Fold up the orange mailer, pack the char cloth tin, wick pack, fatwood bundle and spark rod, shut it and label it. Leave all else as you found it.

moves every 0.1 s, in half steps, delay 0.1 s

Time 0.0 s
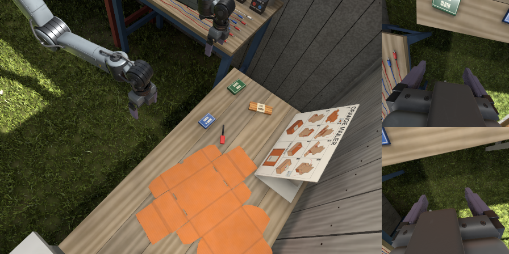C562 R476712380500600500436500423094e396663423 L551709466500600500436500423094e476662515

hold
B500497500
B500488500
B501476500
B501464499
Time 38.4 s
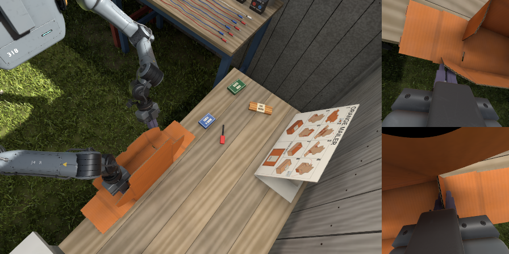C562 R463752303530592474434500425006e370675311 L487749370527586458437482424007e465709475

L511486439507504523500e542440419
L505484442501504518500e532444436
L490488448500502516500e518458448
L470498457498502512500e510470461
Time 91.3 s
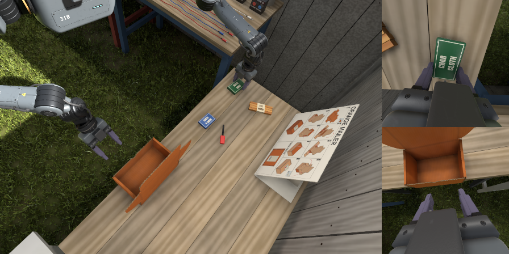C562 R449719336547583469441503419064e342657354 L593753448497600497433500574057e536658488

L500434500488498484500
L493416493483498479500
L471420475481500481500
L445430451482500487500
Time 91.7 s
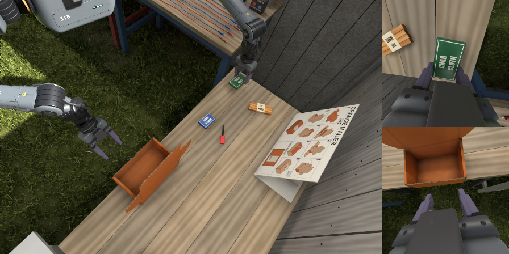C562 R449720337547583469441503419064e342657354 L592739447510599488433516572057e540651507

L423448434486498496500
L412462424490498500500
L411468420491500503500
L411478422493500505500
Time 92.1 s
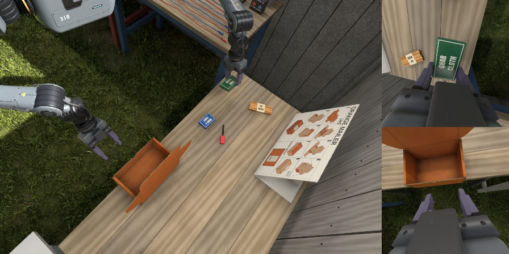C562 R449719336547583469441503419064e342657354 L575728432514596478433526569057e539648516

L409490422495500507500
L407496419497498506500e498496443
L405498419497498506500e498496435
L428498439497500506500
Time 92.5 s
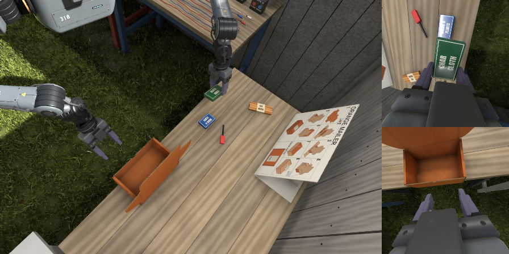C562 R449720336547583469441503419064e342657354 L554726414511596475431526568057e540648506

L468500473
hold
hold
hold
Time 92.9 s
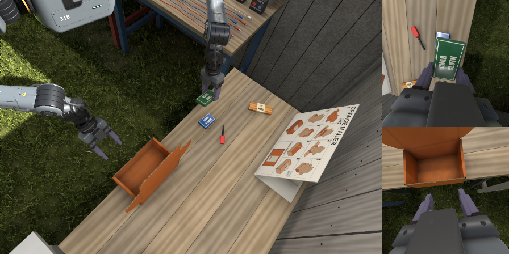C562 R449719336547583469441503419064e342657354 L547726409509596474431525568057e539648499

hold
hold
L500500498
L501498496
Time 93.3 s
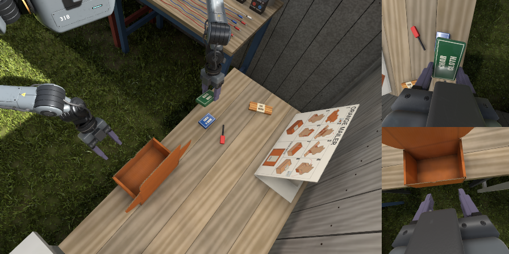C562 R449719336547583469441503419064e342657354 L547726409509596474431525568057e539648499

hold
hold
hold
B501497500
B503488500
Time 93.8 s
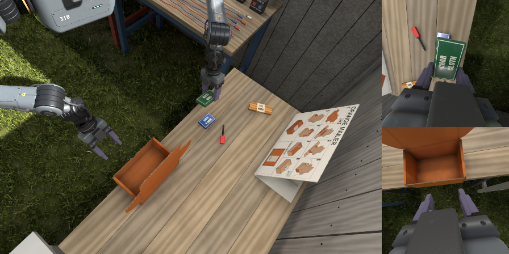C562 R449719336547583469441503419064e342657354 L547725408509596474431525568057e539648499

B507476499
B510464499
B512454498
B514447498
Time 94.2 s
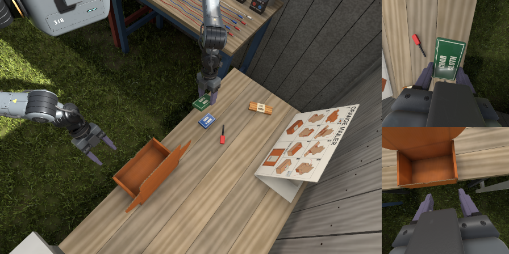C562 R443720329547583469441503419064e336657346 L541725401509596474431525568057e533648491

B516442498
B516441499
L500500498 B516443499
B514448498
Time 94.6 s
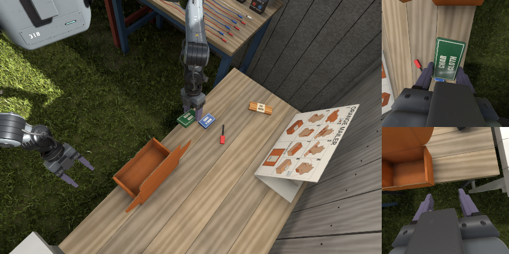C562 R425719308547583469441503419064e319657326 L524725379508596474431525568057e516648470

B512455498
B510464499
B507476499
B503488499
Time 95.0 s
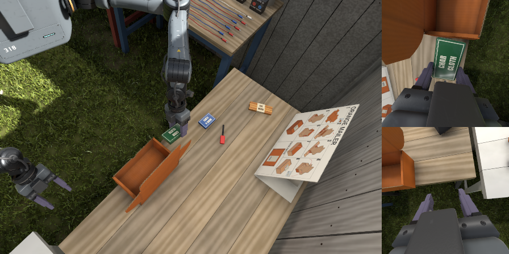C562 R410719291546583469440503420064e304657310 L510726361508596474431525569057e503648452

hold
hold
hold
L498500498
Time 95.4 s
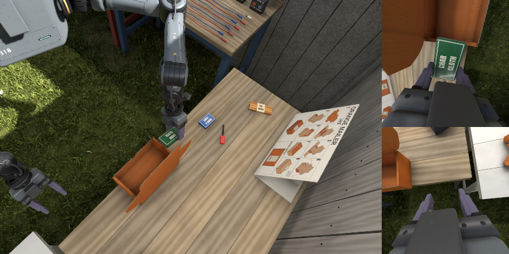C562 R408720289547583469440503420064e302657307 L508725360508596474432525569057e501648450

hold
hold
hold
L464500454499496504500
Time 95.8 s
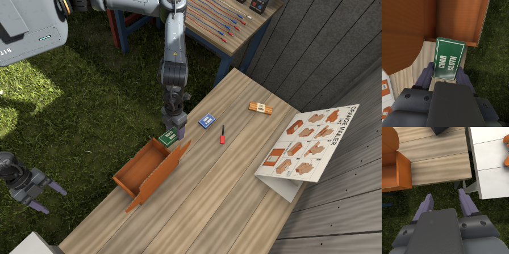C562 R408719289546583469440503420064e302657307 L508725359508596474432525569057e501648450

L427500408499494508500
L409500389501494508500
L413502394503492509500
Re500502500 L416504398505492509500e443496380
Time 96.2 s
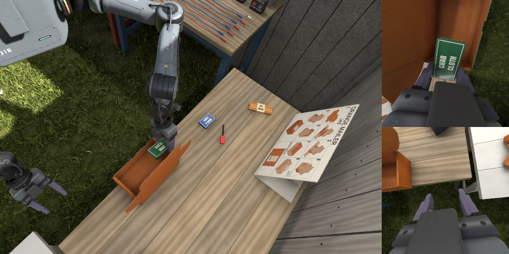C562 R408719288546583468440503420064e302657307 L495726343505596474428521566057e497649433

L421510403509492507500
L444540431515494506500e427504390
L469576465521498505500e423516408
L490594488522500503500e421534419
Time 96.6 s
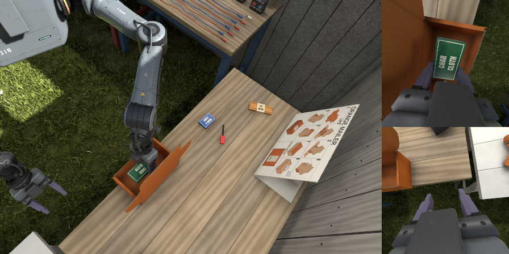C562 R408719288546583468440503420064e302657307 L479730323500598482423511563057e482649407

L498598498520500503500e414544426
L502576500512500502500e438540454
L502544498504500499514e468520481
L506522501e489510494
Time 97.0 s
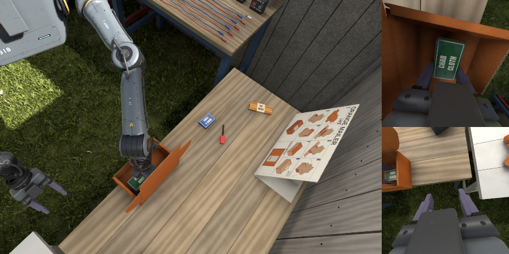C562 R408720289546583468440503420064e302657307 L477750321497600497423500564057e465658392

hold
L502502500
hold
hold
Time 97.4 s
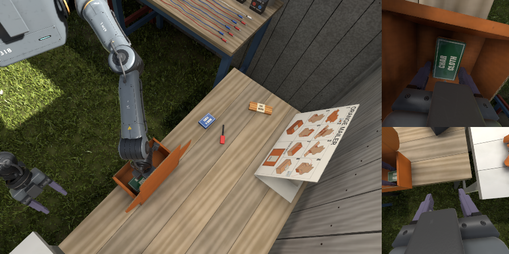C562 R408719289546583468440503420064e302657307 L478753322498600497423500564071e463659391

hold
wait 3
L502500502
hold
hold
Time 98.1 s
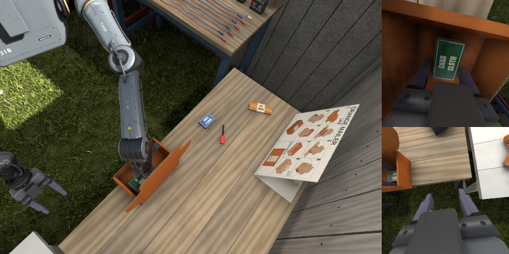C562 R408719289546583469440503420064e302657307 L478753322498600497423500564071e464659392

hold
L500452500492500499500
L500402500486500498500
L508384503480500497500
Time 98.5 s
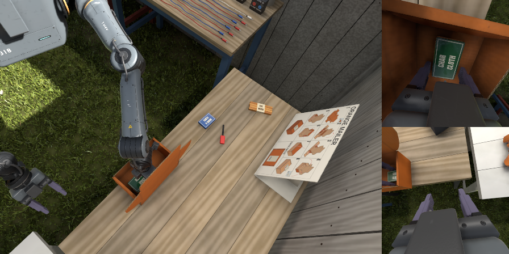C562 R408719288546583468440503420064e302657307 L477749322498600495423502564071e468656394

L508394511476500496500
L530432543482500497500e575462590
L555472577490502497503
L570492597494502497500
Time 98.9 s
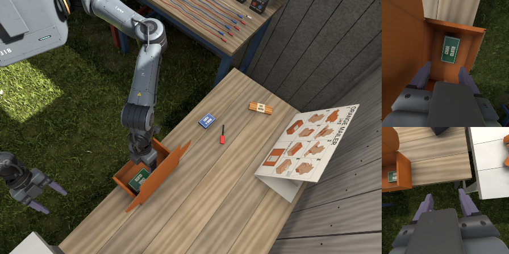C562 R408719288546583469440503420064e302657307 L481727326501598480423514563071e485645412

L574496602496502497500
L576500602497502495500
L576500598497502495500e532496608
L579504597498502498500e523494603
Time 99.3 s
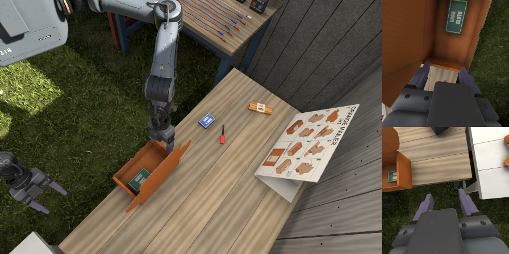C562 R408719289547583469440503420064e302657307 L495726345504597476425519563074e498644437

L583508591498502498503
L589514582503502496500
L596522577505500497500
L599524571505500497500
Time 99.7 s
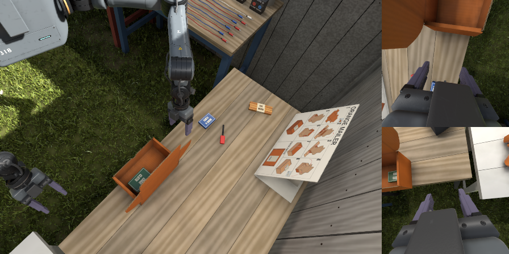C562 R408719289547583469440503420064e302657307 L516727369506597475427522564077e501645457

L600524572505502497500
L600524572505502495500e499498522
L593524567505500497503e502500512
L557512539502500498500
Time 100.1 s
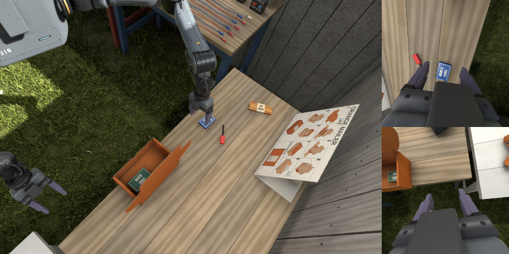C562 R408719289546583469440503420064e302657307 L538733385509597478428521566077e502646464

L516504513502500498500
hold
L498500498
hold
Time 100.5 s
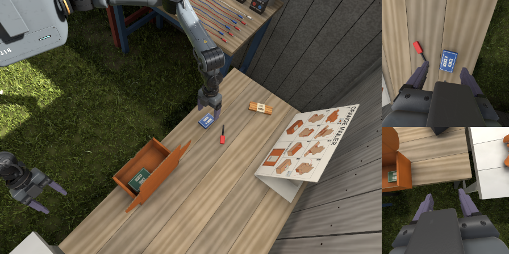C562 R408719289546583468440503420064e302657307 L545735390509597480428521566080e502646465

hold
hold
hold
hold
L503538505512498514496
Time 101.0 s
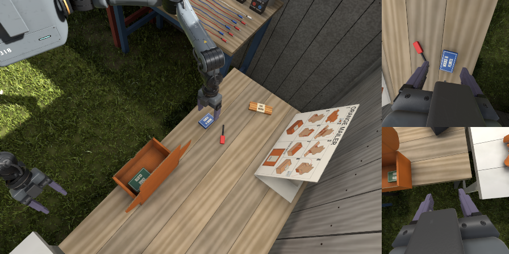C562 R408719289546583469440503420064e302657307 L545735390510597480428521566080e502646465

L507578509524498526500e493520382
L506580503521498521500e487530383
L504564501511498510500e486540429
L501548506
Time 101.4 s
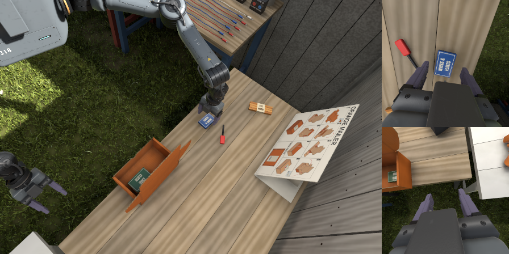C562 R408719288546583468440503420064e302657307 L547747391496600492426503567080e500651446

L501522504500500500460
L502502500500500500460
L502498498500500500460
L500500500500500500460
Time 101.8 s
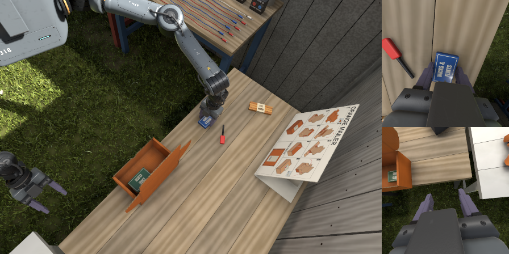C562 R408719289546583469440503420064e302657307 L547753392495600494425500567050e499655442

L500500502500500500490
L500498500500500500490
L500498498500500500490
hold
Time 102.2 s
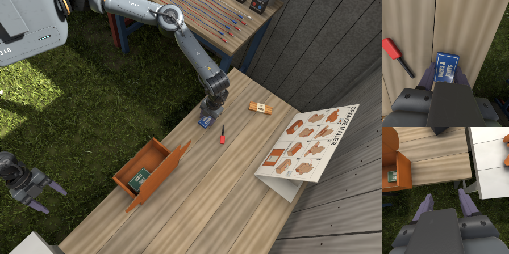C562 R408719289546583469440503420064e302657307 L547753392494600494425500567048e499655442

hold
hold
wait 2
L500458502491498491500
L496414499482498483500
